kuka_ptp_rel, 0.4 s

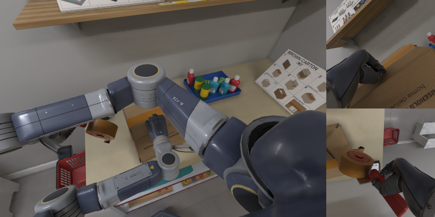R joints -16 86 -87 71 48 -100 -42, 515 71 407, 71 -62 -33, 3 50 -87, 6, tips 33 41 120, 17 68 126, 4 56 122, -12 56 120, -27 64 108. L joints -19 41 -81 77 -38 -78 91, 446 -207 274, 62 -17 -76, -74 20 -65, 0, tips 12 -49 121, 21 -51 126, 3 -54 126, -13 -48 122, -28 -49 109. Torso joints 822. Base. Head -29 50. Camera 101 -38 829, 56 -32 -77, -49 -87 0

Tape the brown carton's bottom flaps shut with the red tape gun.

R: PTP_REL {A1 -2.30, A2 -0.19, A3 -0.95, A4 -2.79, A5 -0.27, A6 -0.71, A7 -0.96}
R: GRIP(0.0)
R: SET_thumb({thumb_x -4.4, thumb_y 3.6, thumb_z -2.1})
R: SET_index({index_x 0.9, index_y 5.6, index_z 4.6})
R: SET_ring({ring_x 0.0, ring_y -0.9, ring_z 0.2})
